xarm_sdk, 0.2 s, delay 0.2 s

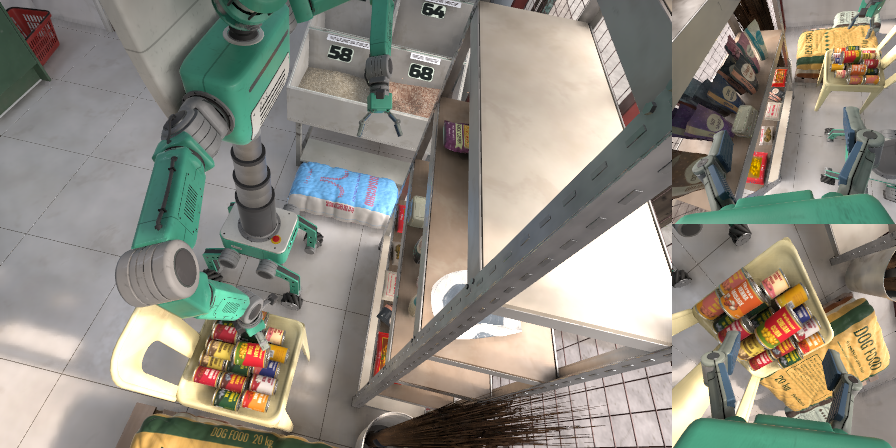R 237 -550 728, 7 -2 -100, 75 -66 6, 94. L 439 90 1018, 28 -73 -62, -94 -35 0, 116. Base. Camera 451 -815 1844, -6 54 -84, 96 26 9
right.set_servo_cartesian([237.0, -550.1, 728.1, 176.3, -1.7, 48.9])
right.set_gripper_position(689)
left.set_servo_cartesian([438.5, 89.5, 1018.3, -179.9, -51.6, -69.4])
left.set_gripper_position(850)
base.move(0.0, 0.0, 0.0)

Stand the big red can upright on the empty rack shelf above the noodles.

right.set_servo_cartesian([227.7, -564.7, 687.0, 174.7, -1.7, 31.2])
left.set_servo_cartesian([438.5, 89.6, 1018.3, -180.0, -51.7, -69.3])
